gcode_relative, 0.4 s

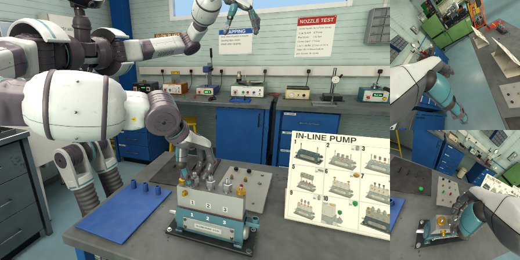R 638 -251 190, 0 0 -100, 45 89 0, 30, tips 17 33 152, 36 81 154, 8 84 155. L 637 370 631, -1 0 -100, -96 -27 1, 119, tips 21 14 152, 30 -130 154, 6 -130 154. Base. Camera 873 -817 540, -36 88 -32, 93 37 -3

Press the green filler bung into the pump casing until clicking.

T1 G91 G1 X0.1 Y0.1 Z11.1 A0.0 B0.0 C0.0 S40.1
T1 M100 (thumb) 1.3 -2.2 0.0
T1 M100 (index) -1.1 3.1 -0.1
T1 M100 (middle) 1.0 3.2 0.0
